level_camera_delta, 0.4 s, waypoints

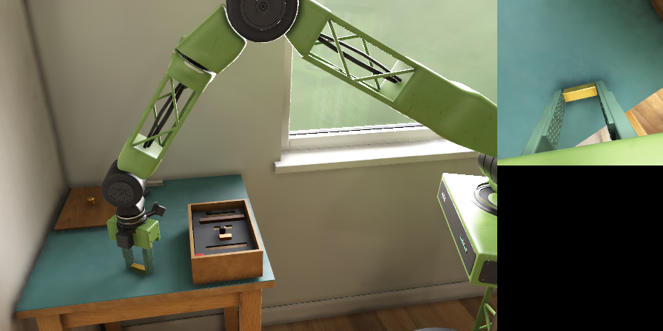R -267 672 774, 0 100 0, 93 0 -37, 45. Base. Camera 681, 0 45 89, 100 0 0

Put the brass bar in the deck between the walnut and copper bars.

R526444514500482500490 B500500500
